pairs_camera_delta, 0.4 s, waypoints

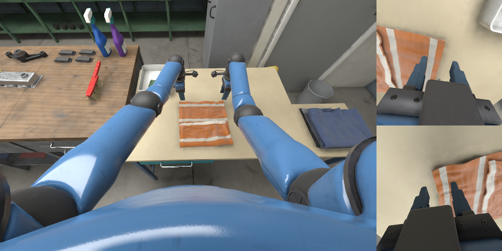R 212 -186 890, -7 54 84, 3 84 -54, 45. L -35 -185 890, 11 49 86, -3 -87 50, 48. Base. Camera 1580, 0 -48 -88

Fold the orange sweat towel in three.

R: position x=+0 y=+36 z=+63 | L: position x=+0 y=+36 z=+62 rotation rx=+0.1 ry=+0.0 rz=+0.0 | base forward=+0 left=+0 turn_left=+0.0
